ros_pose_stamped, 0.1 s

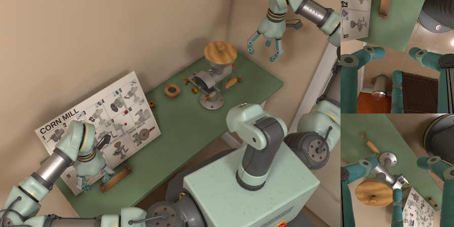R 451 -421 359, 4 1 -100, -54 84 -2, 70, tips 0 -43 147, 37 22 146, -37 21 147. L 357 300 210, -1 0 -100, -52 -85 1, 45, tips 0 30 146, 26 -15 147, -26 -15 147. Base. Camera -222 356 1227, 53 -31 -79, -49 -87 0
right_pose: {position: {x: 0.4506, y: -0.4211, z: 0.3589}, orientation: {x: -0.282, y: 0.959, z: -0.003, w: 0.018}}
right_gripper: {position: 0.0696}
right_thumb: {thumb_x: 0.0000, thumb_y: -0.0429, thumb_z: 0.1469}
right_index: {index_x: 0.0370, index_y: 0.0216, index_z: 0.1465}
right_middle: {middle_x: -0.0370, middle_y: 0.0214, middle_z: 0.1466}
left_pose: {position: {x: 0.3569, y: 0.3002, z: 0.2102}, orientation: {x: 0.962, y: -0.271, z: -0.004, w: 0.002}}
left_gripper: {position: 0.0445}
left_thumb: {thumb_x: 0.0000, thumb_y: 0.0299, thumb_z: 0.1461}
left_index: {index_x: 0.0263, index_y: -0.0154, index_z: 0.1466}
left_middle: {middle_x: -0.0263, middle_y: -0.0154, middle_z: 0.1469}
base: {forward: 0.0000, left: 0.0000, turn_left: 0.000}

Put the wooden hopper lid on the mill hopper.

right_pose: {position: {x: 0.4479, y: -0.4231, z: 0.3585}, orientation: {x: -0.282, y: 0.959, z: -0.003, w: 0.016}}
right_gripper: {position: 0.0700}
right_thumb: {thumb_x: 0.0000, thumb_y: -0.0431, thumb_z: 0.1469}
right_index: {index_x: 0.0366, index_y: 0.0217, index_z: 0.1465}
right_middle: {middle_x: -0.0366, middle_y: 0.0217, middle_z: 0.1462}
left_pose: {position: {x: 0.3572, y: 0.3005, z: 0.2101}, orientation: {x: 0.963, y: -0.271, z: -0.004, w: 0.002}}
left_gripper: {position: 0.0447}
left_thumb: {thumb_x: 0.0000, thumb_y: 0.0300, thumb_z: 0.1461}
left_index: {index_x: 0.0266, index_y: -0.0156, index_z: 0.1466}
left_middle: {middle_x: -0.0258, middle_y: -0.0156, middle_z: 0.1468}
base: {forward: -0.0002, left: 0.0002, turn_left: 0.000}
